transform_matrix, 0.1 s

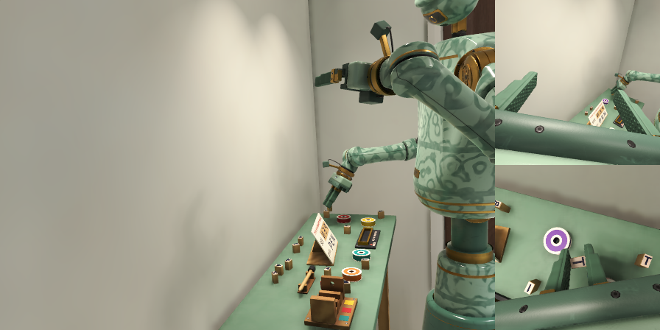R 403 -357 93, 54 15 -83, 27 -96 1, 21. L 362 365 549, 48 -88 -7, -87 -45 -20, 110. Base. Camera 425 1292 553, 17 -97 -17, -98 -15 -9
right matrix: 0.792 0.275 0.545 0.403 0.231 -0.961 0.149 -0.357 0.565 0.007 -0.825 0.093; gripper: 0.021
left matrix: -0.148 -0.867 0.475 0.362 -0.156 -0.454 -0.877 0.365 0.977 -0.204 -0.068 0.549; gripper: 0.110
base: 0.000 0.000 0.000

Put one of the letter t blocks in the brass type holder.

right matrix: 0.747 0.421 0.514 0.386 0.351 -0.907 0.232 -0.338 0.564 0.007 -0.826 0.092; gripper: 0.000
left matrix: -0.148 -0.867 0.475 0.362 -0.157 -0.454 -0.877 0.365 0.977 -0.204 -0.069 0.549
